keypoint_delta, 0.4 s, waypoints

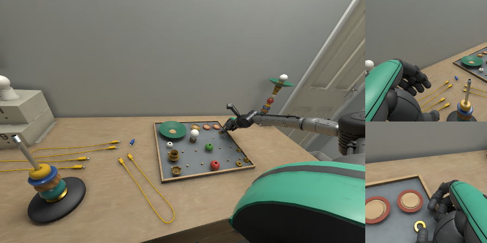R 307 439 625, -37 91 18, 45 1 89, 20, tips 17 22 106, 17 71 107, 6 44 75, -10 40 66, -22 39 60. L -459 149 125, 58 79 21, -1 26 -97, 39, tips 15 -20 124, 21 -74 125, 4 -74 125, -12 -75 122, -27 -77 109. Base. Head -41 24. Camera 475, 8 55 83, 99 -15 0

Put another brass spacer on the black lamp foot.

R493532500499499496503499504t500500500i500500500m500501500r500500500l500500500 L500500500500499504500501495t500500500i500501500m500500500r500500500l500500500 B500500500
